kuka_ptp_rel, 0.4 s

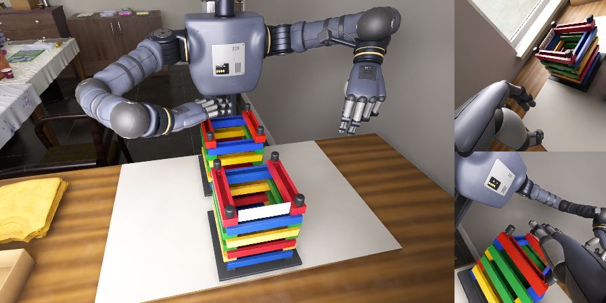R joints 76 42 -66 76 142 -98 -80, 481 -150 189, -26 39 -88, -48 74 47, 30, tips 57 104 74, 26 143 97, 4 153 102, -17 145 97, -40 123 85. L joints 113 48 -99 94 94 -62 20, 600 186 248, 0 0 -100, -88 48 0, 41, tips 16 -19 124, 24 -74 125, 6 -75 125, -10 -41 66, -21 -39 59. Torso joints 646. Base. Camera 1057 -193 564, -78 15 -61, 20 98 0

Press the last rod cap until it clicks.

R: PTP_REL {A1 0.82, A2 10.09, A3 1.82, A4 1.53, A5 2.18, A6 -0.10, A7 2.04}
R: GRIP(29.4)
R: SET_thumb({thumb_x -1.0, thumb_y -0.3, thumb_z -0.2})
L: GRIP(41.3)
